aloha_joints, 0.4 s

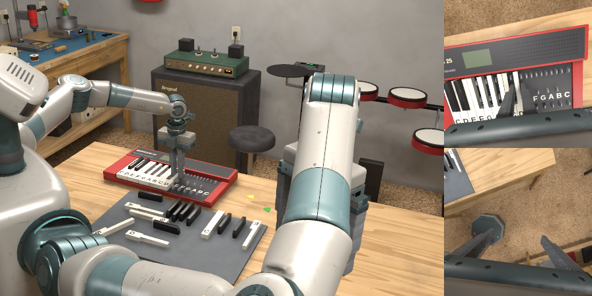R joints 165 72 -128 109 -58 115 -142, 387 -480 1272, 0 0 -100, 0 -100 0, 128. L joints 96 44 -112 70 -80 75 50, 717 410 906, 0 0 -100, 44 -90 0, 16. Torso joints 708. Base. Camera -162 -900 1776, 57 69 -44, 78 -63 2
[1.680, 0.761, -1.954, 1.217, -1.389, 1.307, 0.874, 0.13, 2.879, 1.250, -2.230, 1.910, -1.017, 2.016, -2.485, 1.00, 0.708, 0.000, 0.000, 0.000]

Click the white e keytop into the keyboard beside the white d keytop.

[1.759, 0.822, -1.968, 1.380, -1.388, 1.339, 0.931, 0.21, 2.877, 1.254, -2.232, 1.916, -1.019, 2.013, -2.483, 1.00, 0.711, 0.000, 0.000, 0.000]
